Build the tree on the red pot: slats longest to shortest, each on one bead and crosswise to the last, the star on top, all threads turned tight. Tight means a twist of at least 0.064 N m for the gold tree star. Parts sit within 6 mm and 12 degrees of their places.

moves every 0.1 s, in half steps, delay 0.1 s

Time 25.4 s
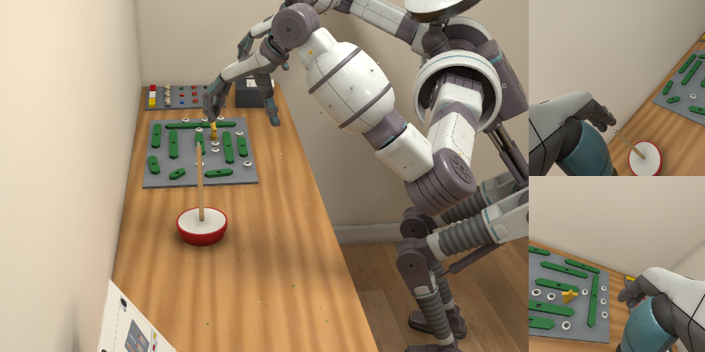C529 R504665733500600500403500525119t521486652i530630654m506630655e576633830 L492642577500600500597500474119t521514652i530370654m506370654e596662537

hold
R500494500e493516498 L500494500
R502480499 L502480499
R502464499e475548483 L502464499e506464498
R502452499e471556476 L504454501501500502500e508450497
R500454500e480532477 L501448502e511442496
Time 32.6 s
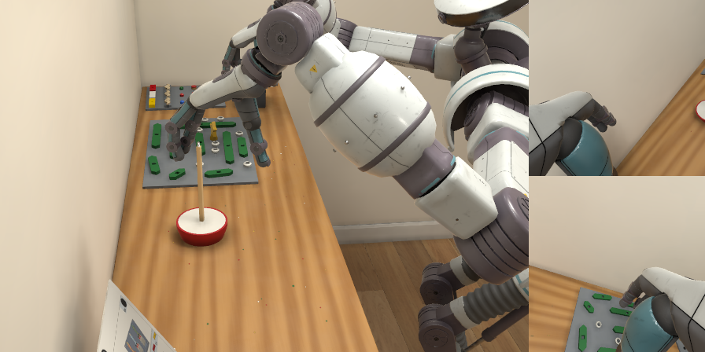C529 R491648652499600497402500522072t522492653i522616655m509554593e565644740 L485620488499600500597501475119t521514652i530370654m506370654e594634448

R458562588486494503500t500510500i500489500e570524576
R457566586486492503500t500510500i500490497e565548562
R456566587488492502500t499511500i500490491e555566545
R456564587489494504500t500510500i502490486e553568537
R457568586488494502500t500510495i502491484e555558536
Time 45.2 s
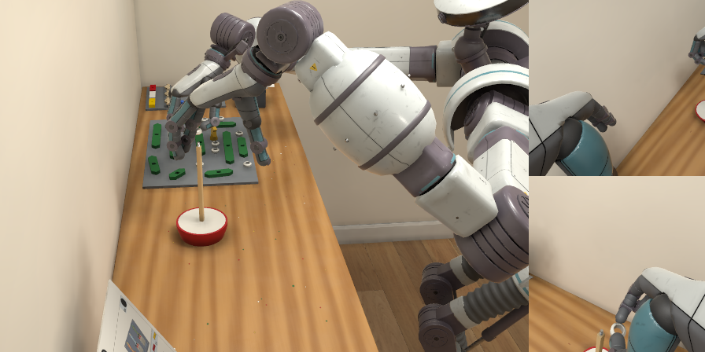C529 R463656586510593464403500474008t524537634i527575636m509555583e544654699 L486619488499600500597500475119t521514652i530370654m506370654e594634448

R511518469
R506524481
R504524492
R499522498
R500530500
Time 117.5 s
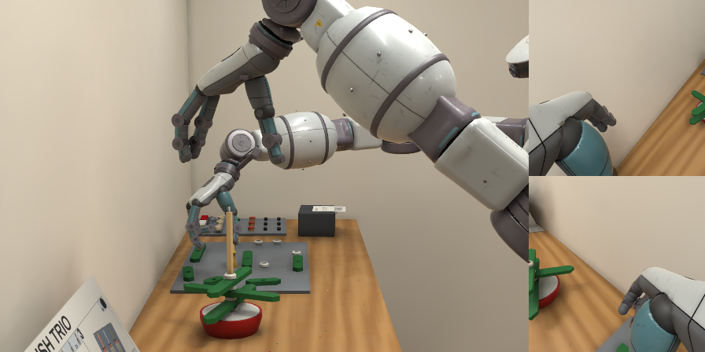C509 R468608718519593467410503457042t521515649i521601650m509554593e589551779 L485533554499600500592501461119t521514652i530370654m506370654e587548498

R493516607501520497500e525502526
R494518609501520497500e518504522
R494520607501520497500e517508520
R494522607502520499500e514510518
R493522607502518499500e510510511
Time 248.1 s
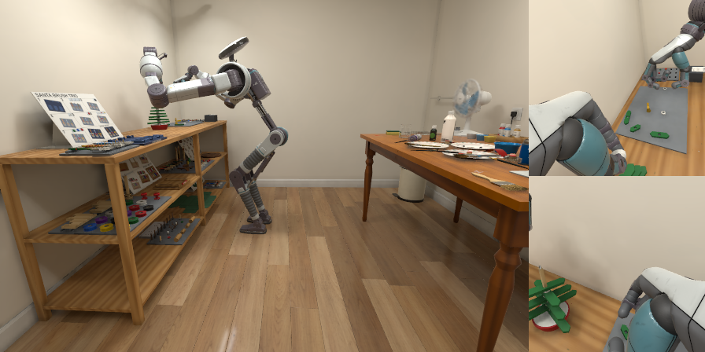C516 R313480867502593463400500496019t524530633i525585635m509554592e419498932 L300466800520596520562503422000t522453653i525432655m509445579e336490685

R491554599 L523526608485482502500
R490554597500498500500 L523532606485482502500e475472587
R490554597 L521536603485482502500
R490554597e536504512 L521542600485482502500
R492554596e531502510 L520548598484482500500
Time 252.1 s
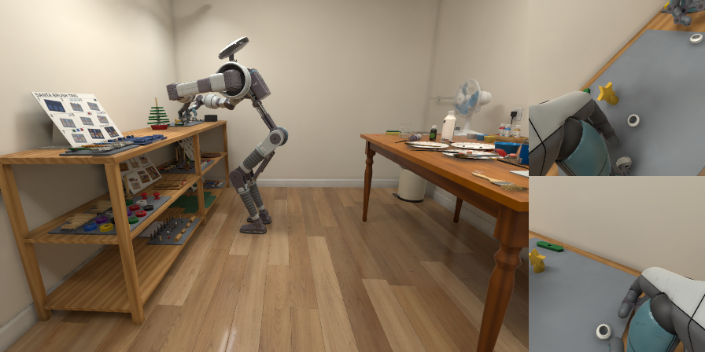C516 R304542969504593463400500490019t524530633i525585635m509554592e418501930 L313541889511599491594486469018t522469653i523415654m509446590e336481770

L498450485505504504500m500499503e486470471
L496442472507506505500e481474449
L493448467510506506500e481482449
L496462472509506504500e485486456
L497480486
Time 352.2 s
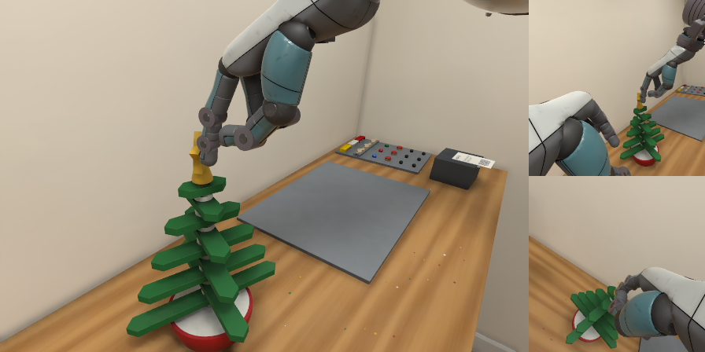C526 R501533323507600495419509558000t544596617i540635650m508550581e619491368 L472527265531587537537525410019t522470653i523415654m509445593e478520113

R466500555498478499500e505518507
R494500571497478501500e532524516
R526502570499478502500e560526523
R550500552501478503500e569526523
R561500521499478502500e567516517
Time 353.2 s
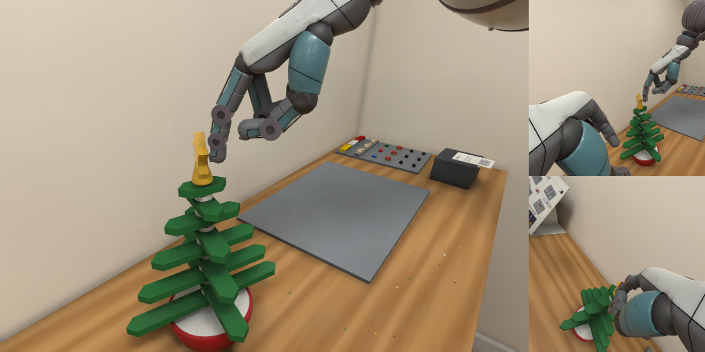C526 R506533332508600498402509520000t544596617i540635650m508550581e631499373 L472527265531587537537525410019t522470653i523415654m509445593e478520113

R445502531498478499500
R462502555500478500500e479516498
R490500571500478500500e505518504
R518500567499478502500e529518510
R543500548499478502500i499500500
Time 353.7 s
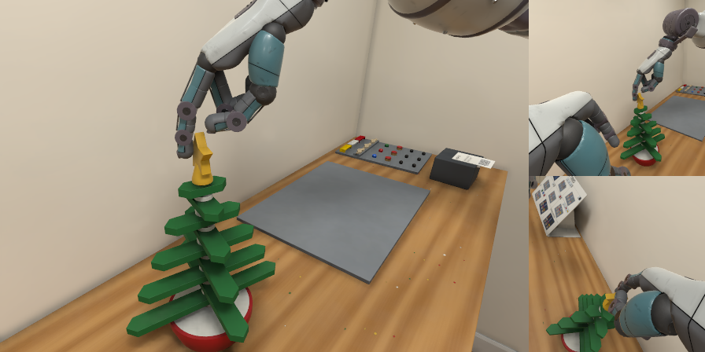C526 R498533344510600500400510501000t544596617i541636649m508550581e626502373 L472527265531587537537525410019t522470653i523415654m509445593e478520113

R552500517500478500500
R543500485500478500500i499499501
R516502463500478500500i500499501
R483500458499478497500
R456500472499478497500
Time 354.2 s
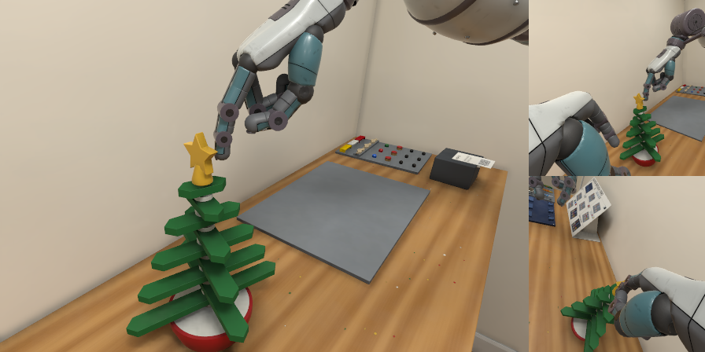C526 R506533342509600502403509479000t544596617i539635650m508550581e632507375 L472527265531587537537525410019t522470653i523415654m509445593e478520113

R438502499498478499500e433502487
R439504528500478500500e440502486
R456502554500478500500
R476486557499482502500i500501499
R489460532i500501500
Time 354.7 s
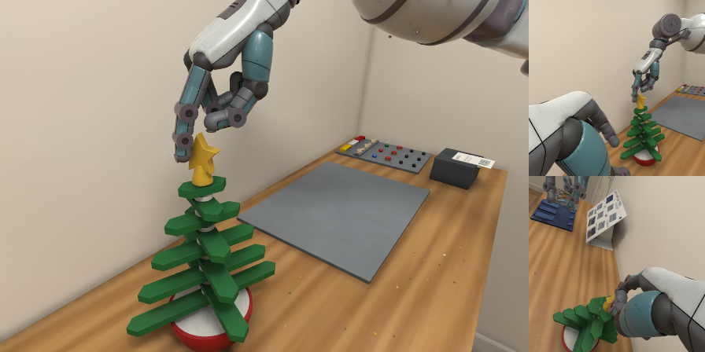C526 R493533349509600503409509461000t544596617i540636650m508550581e619508372 L472527265531587537537525410019t522470653i523415654m509445593e478519113

R482446496500500504500
R456462463497500510500e468486489
R441486449496500513500i500499500e464496487
R447498458495500511500
R466500474496500507500
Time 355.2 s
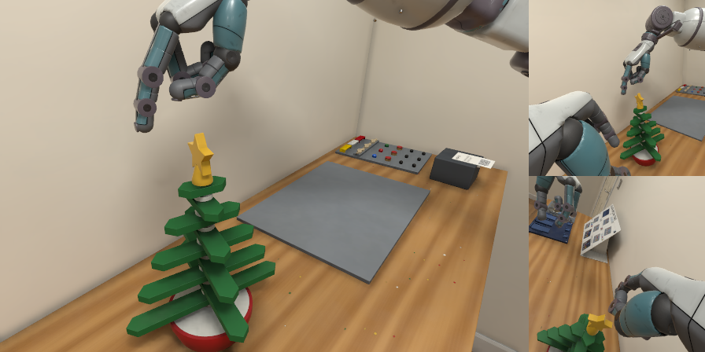C526 R482524343501600500409501458000t544596617i540636650m508550581e610506369 L472527265531587537537525410019t522470653i523415654m509445593e478519113

R485500490
hold
hold
hold
Rt500499502i499500500
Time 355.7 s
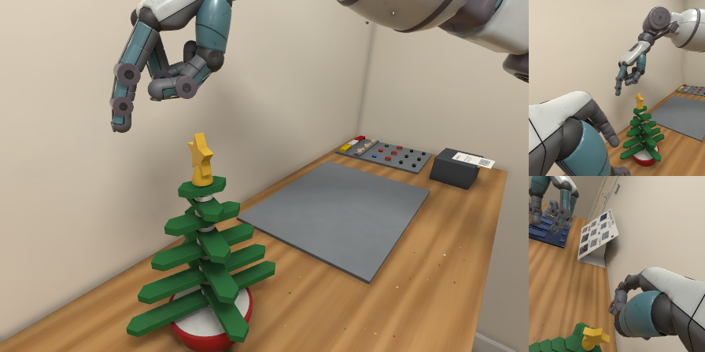C526 R480524341499600499409499459000t544596617i540636650m508550581e609506368 L472527265531587537537525410019t522470653i523415654m509445593e478519113

Rt499483518i497498501m500499512
Rt493450535i493496503m500510545
Rt487418535i491493504m499545567
Rt482412518i493495503m501571558
Rt483439502m500568528
Rt489467495m497540506
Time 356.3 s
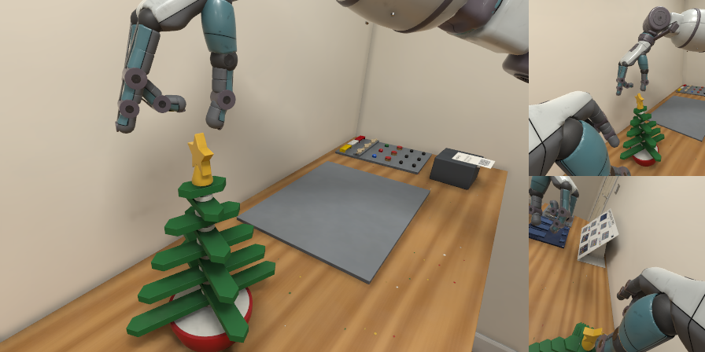C526 R480524341499600499409499458088t529508657i531631653m508602653e609506368 L472527265531587537537525410019t522470653i523415654m509445593e478519113

Rt495486496m498518499
Rm499507500
hold
R501502498t500507501i500498500m500497500
R502506496500498500500t500511502i500494501m500492500
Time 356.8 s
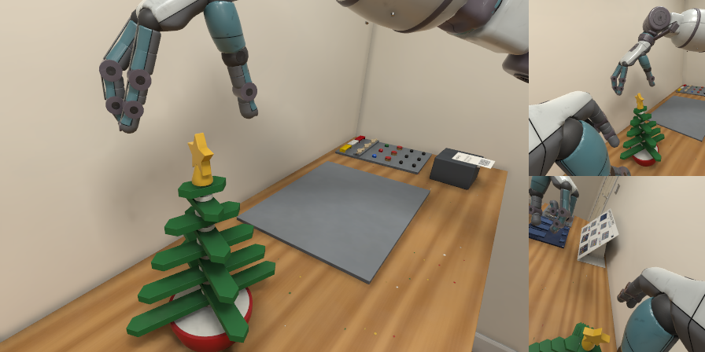C526 R480524341499600499409499459119t522486652i530629654m506630655e609506368 L472527265531587537537525410019t522470653i523415654m509445593e478519113

R502510496500496500500t500513501i500492500m500489500
R502510496500494500500t499512500i500493499m500489500
R503510495500494500500t499511500m500489500
R503512495500494500500t500511500i500495499m500489500
R503512495500492500500t500511500i500493500m500489500
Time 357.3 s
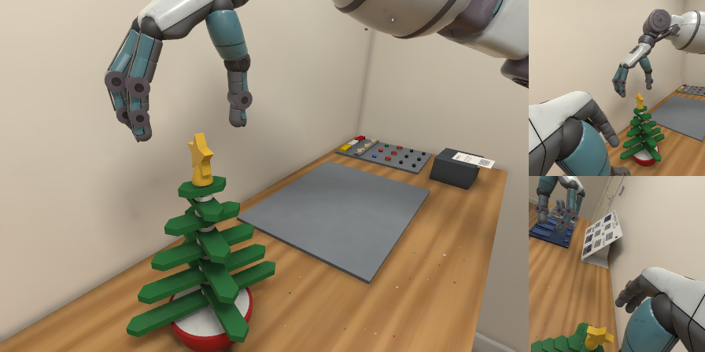C526 R481527340499600499411499455089t521505653i530616655m506614654e609509369 L472527265531587537537525410019t522470653i523415654m509445593e478519113

R503512495500492500500t500511500i500490500m500489500
R504512493500494500500t500511500i500489500m500489500
R505514494500494500500t500510500i500489500m500489500
R504512495500494500500t500508500i500489500m500489500
R503512495500492500500t500508500i500489500m500489500
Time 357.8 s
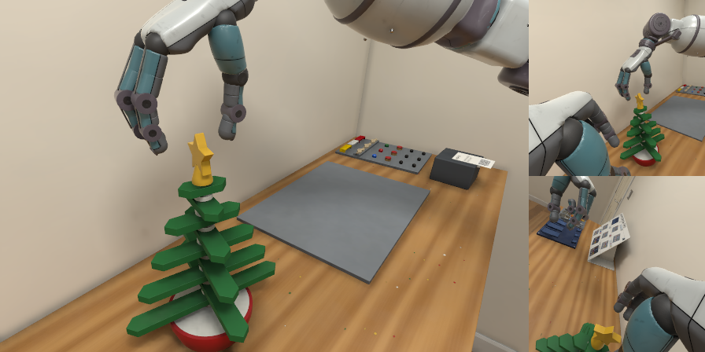C526 R482530339499600500414499449060t521520653i530602655m506598655e609511369 L472527265531587537537525410019t522470653i523415654m509445593e478519113

R504512493500492500500t500508500i500489500m500489500
R503512495500494500500t500509500i500489500m500489500
R503510495499496502500t500509500i500489500m500495500
R503508495499496502500t500503500i500494500m500495500
R502508496500494500500t500503500i500494500
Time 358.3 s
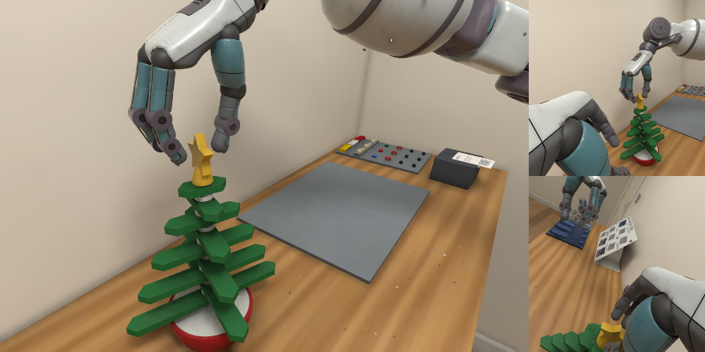C526 R482533337498600499417498444028t521534653i530583655m506582655e609514369 L472527265531587537537525410019t522470653i523415654m509445593e478519113

Rt500502499i500497499m500498499
Rt501511497i500492498m500496498
R500500500t500502500i500499500m500499500
Rt500504499i500497499m500499500
Rt501508498i500495498m500498499
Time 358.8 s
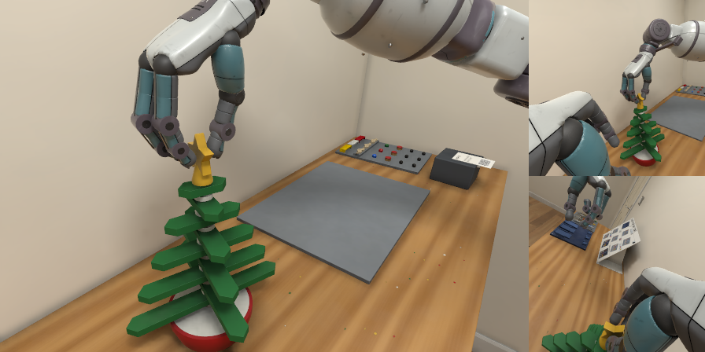C526 R483534337499600499418498442018t522540652i530577654m506578654e608515369 L472527265531587537537525410019t522470653i523415654m509445593e478519113

Rt502519494i500487496m500493498
Rt502521493i500486496m500492498
Rt502519493m500494498
R499504497t502520493i499487496m500494498
R499510497
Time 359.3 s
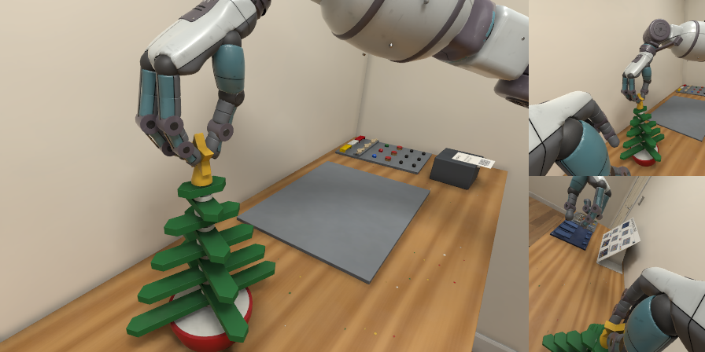C526 R483534337498600499418498442007t522545651i530571653m506573653e609515369 L472527265531587537537525410019t522470653i523415654m509445593e478519113

R498516499i499487495
Rt503521492
hold
hold
R498516499501504498500
R498516499501516498500
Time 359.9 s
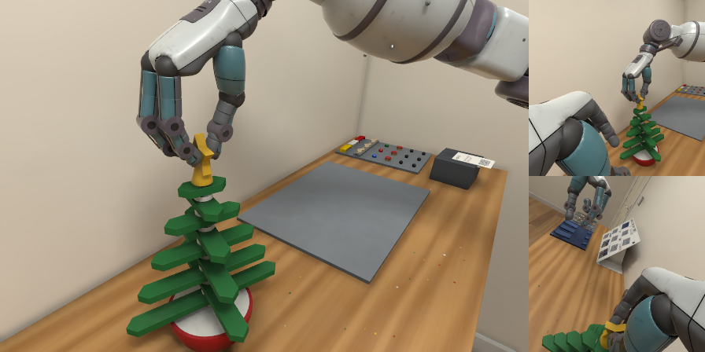C526 R483534337498600499418498442006t521545651i529571653m506572652e609515369 L472527265531587537537525410019t522470653i523415654m509445593e478519113

R498516499500530500500
R496514498500536500500
R497514501501536498500
R496514500501536498500
R496514498500536500500
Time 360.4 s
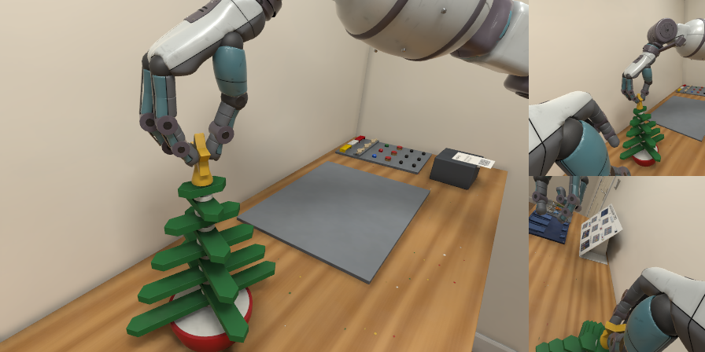C526 R483534337499600500405499468006t521545651i529571652m506573652e613511371 L472527265531587537537525410019t522470653i523415654m509445593e478519113

R498516499500538500500
R497516501500538500500
R497514501501536498500
R496516500503536499500
R496516500503538499500
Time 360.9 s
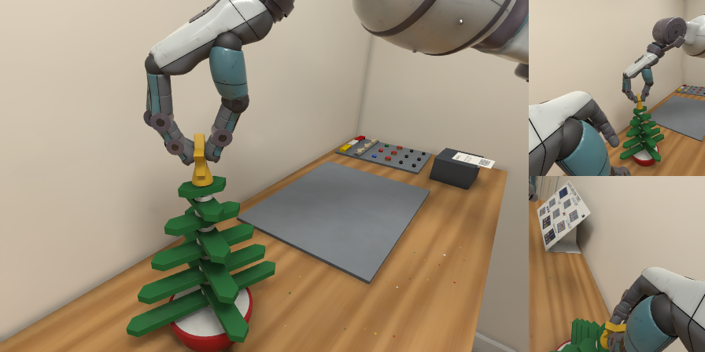C526 R483534337498600500400498498006t521545651i529571653m506573653e615508371 L472527265531587537537525410019t522470653i523415654m509445593e478519113

R497516501500538500500
R497516501500536500500
R497514501501536498500
R496514500501536498500
R496516500501538498500
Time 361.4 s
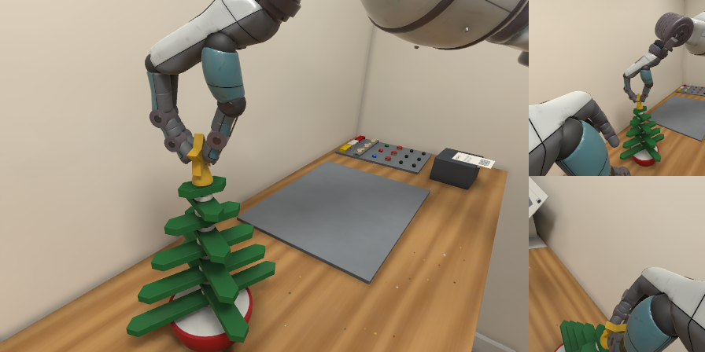C526 R483534337498600501406498534006t521545651i529571652m506573653e613503369 L472527265531587537537525410019t522470653i523415654m509445593e478519113

R497516501501538498500
R497516501501536498500
R497514501501536498500
R497516501501536498500
R497516501501530498500t505521493m501493498
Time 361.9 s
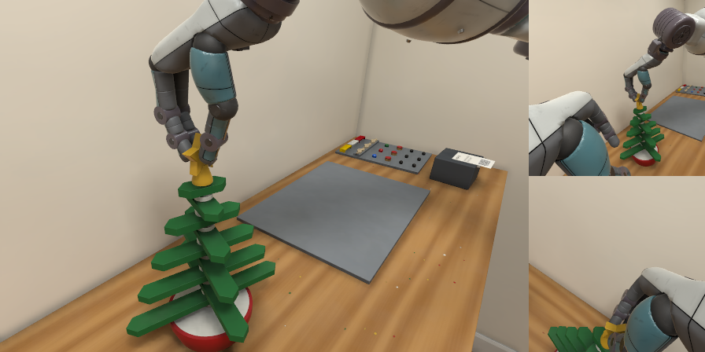C526 R482534337498600501423498563007t520545651i529570652m506574653e608499367 L472527265531587537537525410019t522470653i523415654m509445593e478519113

R496516503501522498500
R496514503501520498500
R497514501501520498500
R497516501501520498500
R497516501501518498500
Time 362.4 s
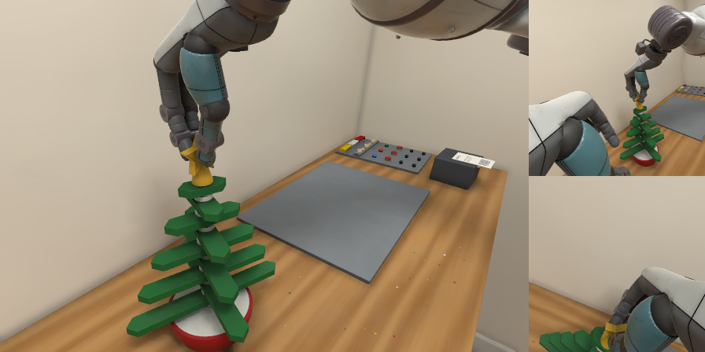C526 R482534337499600501436498577007t520545651i529570652m506574653e604498365 L472527265531587537537525410019t522470653i523415654m509445593e478519113

R497516501501514498500t507521492m500492497
R496516503501510498500
R496514503499508497500
R499516502499506497500
R499516502501506498500
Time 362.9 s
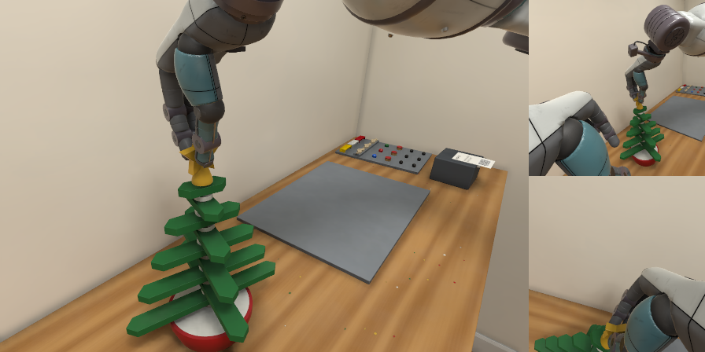C526 R482535337499600502445498583007t520545651i529570652m506574654e601497363 L472527265531587537537525410019t522470653i523415654m509445593e478519113

R497514501500508500500
R497516501498508499500
R497516501499508497500
R497502501500500500500
Rt509521492i500489496m500491496
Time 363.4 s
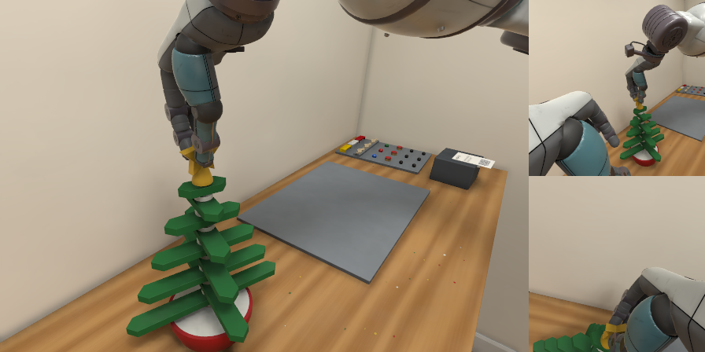C526 R482535337499600502450498586007t519545651i529570652m506575654e600497363 L472527265531587537537525410019t522470653i523415654m509445593e478519113

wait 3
Rt506519493i500490496m500493497
Rt503509498i500495499m500497499
Rt500499500i499500500m500501500
Ri500501500
R501504503m500501500
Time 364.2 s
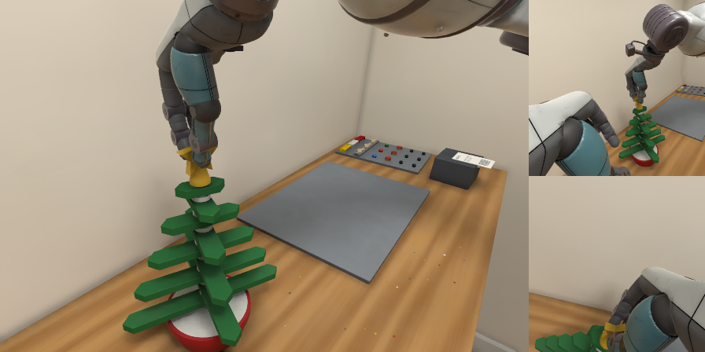C526 R482534337499600502448498585009t521544652i529571653m506574654e600497363 L472527265531587537537525410019t522470653i523415654m509445593e478519113

Rt500500499i500501500m500501500
Rt500499500i500502500m500502500
Rt500494500i500507500m500506500
Rt500488501i500512501m500509500
Rt500487501i500513501m500510500
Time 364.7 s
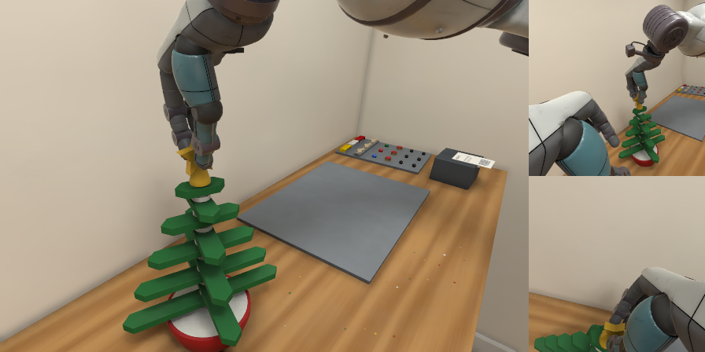C526 R482535337499600502448498586015t521540652i529574653m506578654e600497363 L472527265531587537537525410019t522470653i523415654m509445593e478519113

Ri500509501
Rt500496501m500504501
hold
R507490504i500501501
R515476510
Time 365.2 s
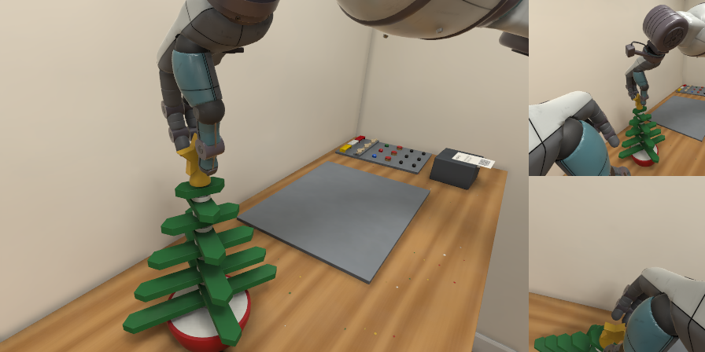C526 R482535337499600502448498586040t521528653i529587654m506588655e601497363 L472527265531587537537525410019t522470653i523415654m509445593e478519113

R525460517
R534452521
R538446523e536474509
R538444523e537470507
R532452520e535474506
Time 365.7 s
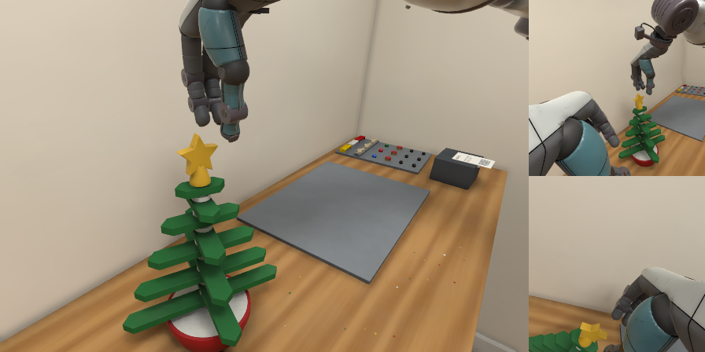C526 R490523342499600502449498586040t521528653i529588655m506588655e609491365 L472527265532587537537525410019t522470653i523415654m509445593e478519113

R526464515e522486504
R515478510e511490501
hold
hold
R498500499
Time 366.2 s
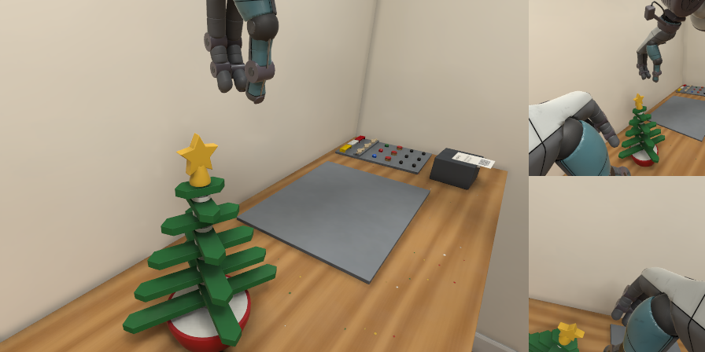C526 R495516345499600502448498586040t521528653i529588655m506588655e613489366 L472527265531587537537525410019t522470653i523415654m509445593e478519113

hold
hold
hold
hold
hold
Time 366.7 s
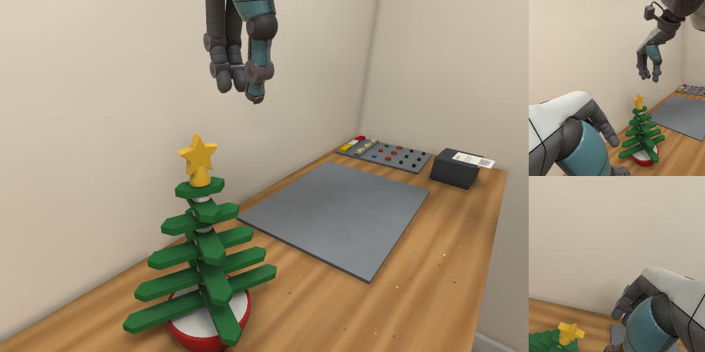C526 R495516345499600502448498586040t521528653i529588655m506588655e613489366 L472527265531587537537525410019t522470653i523415654m509445593e478519113

hold
hold
hold
hold
hold
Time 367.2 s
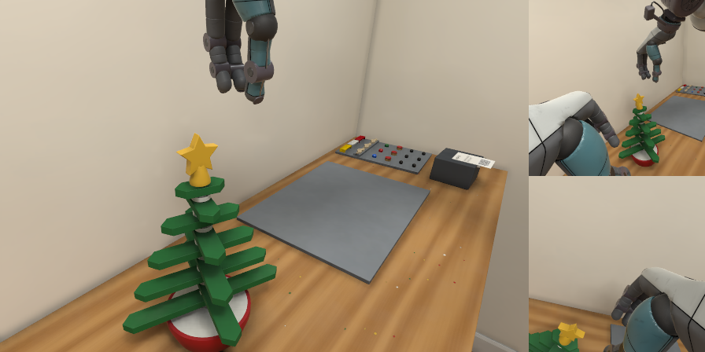C526 R495516345499600502448498586040t521528653i529588655m506588655e613489366 L472527265531587537537525410019t522470653i523415654m509445593e478519113

done
